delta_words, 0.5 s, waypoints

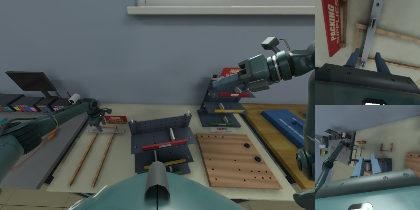R 209 191 313, -61 64 46, 79 50 35, 20. L -378 594 440, 0 100 0, -3 0 -100, 46. Base. Head 0 42. Camera 640, 0 67 74, 100 0 0

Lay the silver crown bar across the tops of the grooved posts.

R right 0 L right 2 down 50 away 2 tipaway 1
